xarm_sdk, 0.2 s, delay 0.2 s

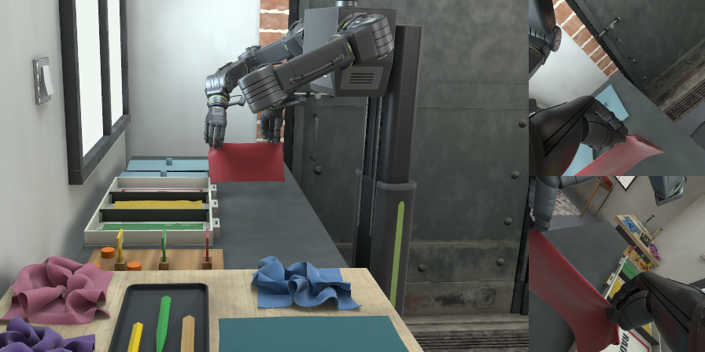R 380 -149 157, 8 0 -100, 18 98 1, 0, tips 14 33 104, 17 48 104, 4 41 107, -10 40 102, -23 41 92. L 205 -123 175, -5 -1 -100, 15 99 -2, 0, tips 11 -35 105, 20 -42 105, 3 -43 106, -11 -38 102, -23 -40 92. Base. Camera 705 1534 501, -26 -93 -25, -96 26 3
right.set_servo_cartesian([380.4, -149.4, 157.2, 179.4, 4.6, 169.6])
right.set_gripper_position(0)
right.move_thumb(14.3, 33.1, 103.7)
right.move_index(17.5, 48.3, 104.1)
right.move_middle(4.4, 41.3, 106.7)
right.move_ring(-10.2, 39.6, 102.5)
right.move_little(-23.0, 40.9, 92.2)
left.set_servo_cartesian([205.4, -122.9, 174.7, -179.0, -2.8, 171.2])
left.set_gripper_position(0)
left.move_thumb(10.8, -35.3, 105.3)
left.move_index(19.9, -41.6, 105.4)
left.move_middle(3.1, -42.8, 105.8)
left.move_ring(-10.6, -38.5, 102.1)
left.move_little(-23.5, -39.9, 91.7)
base.move(0.0, 0.0, 0.0)

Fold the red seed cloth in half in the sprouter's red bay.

right.set_servo_cartesian([440.6, -142.5, 161.0, 179.2, 8.1, 169.6])
right.move_thumb(14.2, 44.7, 99.3)
right.move_index(17.0, 44.0, 102.6)
right.move_middle(4.3, 34.4, 103.2)
right.move_ring(-10.2, 39.5, 102.5)
right.move_little(-22.9, 40.9, 92.2)
left.set_servo_cartesian([264.9, -116.4, 179.1, -178.9, -1.9, 172.6])
left.move_thumb(13.8, -53.2, 98.4)
left.move_index(16.9, -31.7, 101.0)
left.move_middle(3.8, -36.6, 102.7)
left.move_ring(-10.6, -38.4, 102.2)
left.move_little(-23.4, -39.9, 91.7)
base.move(0.0, -0.1, 0.0)
